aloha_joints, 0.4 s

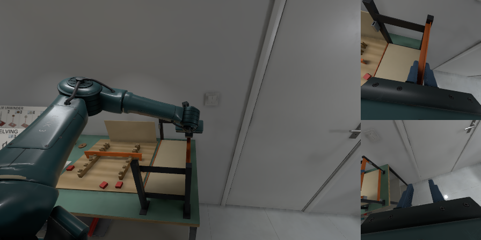R joints 67 80 -18 127 -91 91 32, 406 -326 449, 75 14 -65, 21 -98 2, 40. L joints 113 34 -118 102 -122 71 95, 594 194 252, 67 23 -71, 32 -95 -1, 15. Torso joints 474. Base. Head 23 27. Camera 114 36 572, 82 35 -45, 39 -92 0
[1.968, 0.600, -2.053, 1.789, -2.126, 1.237, 1.661, 0.14, 1.163, 1.388, -0.306, 2.220, -1.596, 1.587, 0.550, 0.36, 0.474, 0.000, 0.000, 0.000, 0.402, 0.470]

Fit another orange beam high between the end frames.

[1.952, 0.596, -2.065, 1.789, -2.143, 1.227, 1.678, 0.00, 1.163, 1.389, -0.306, 2.220, -1.595, 1.587, 0.550, 0.36, 0.474, 0.000, 0.000, 0.000, 0.401, 0.469]
